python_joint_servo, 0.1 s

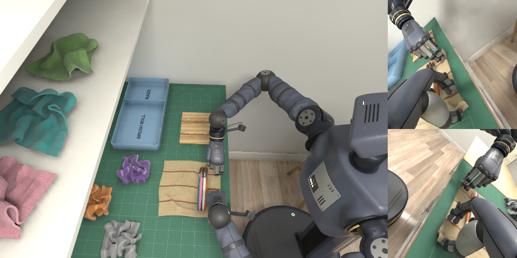R joints 39 75 -50 119 103 -60 -49, 396 -250 807, 0 2 -100, 17 98 2, 37, tips 15 21 124, 23 73 126, 6 73 125, -10 40 66, -21 39 60. L joints 63 21 -72 101 84 -67 -29, 428 -63 807, 0 -2 -100, 17 99 -2, 37, tips 15 -21 124, 23 -73 125, 6 -73 125, -10 -40 66, -21 -39 59. Torso joints 587. Base. Camera 581 355 1840, -8 -62 -78, -99 12 0
right.servo_j([0.688, 1.318, -0.872, 2.075, 1.804, -1.042, -0.851])
right.gripper.move(0.037)
right.move_thumb(0.015, 0.021, 0.124)
right.move_index(0.023, 0.073, 0.126)
right.move_middle(0.006, 0.073, 0.125)
right.move_ring(-0.010, 0.040, 0.066)
right.move_little(-0.021, 0.039, 0.060)
left.servo_j([1.095, 0.374, -1.257, 1.756, 1.459, -1.169, -0.502])
left.gripper.move(0.037)
left.move_thumb(0.015, -0.021, 0.124)
left.move_index(0.023, -0.073, 0.125)
left.move_middle(0.006, -0.073, 0.125)
left.move_ring(-0.010, -0.040, 0.066)
left.move_little(-0.021, -0.039, 0.059)
torso.move(0.587)
base.move(0.000, 0.000, 0.000)

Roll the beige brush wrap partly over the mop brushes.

right.servo_j([0.680, 1.318, -0.873, 2.070, 1.813, -1.032, -0.865])
right.gripper.move(0.041)
right.move_thumb(0.015, 0.019, 0.124)
right.move_index(0.024, 0.075, 0.126)
right.move_middle(0.006, 0.075, 0.125)
left.servo_j([1.086, 0.376, -1.257, 1.757, 1.457, -1.159, -0.507])
left.gripper.move(0.042)
left.move_thumb(0.015, -0.018, 0.124)
left.move_index(0.024, -0.075, 0.125)
left.move_middle(0.006, -0.076, 0.125)
left.move_ring(-0.010, -0.040, 0.067)
left.move_little(-0.021, -0.039, 0.060)
